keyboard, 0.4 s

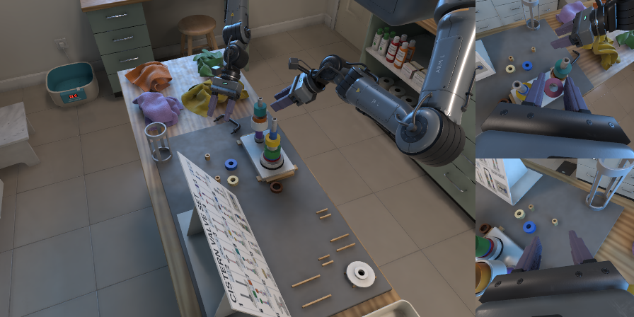R -86 786 942, -31 68 -66, -91 0 42, 53. L 108 685 881, -70 68 23, 31 0 95, 37. Base. Camera 1697, -2 73 68, 100 2 0

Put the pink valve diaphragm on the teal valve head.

L> a47 r12 w33 e1 x10
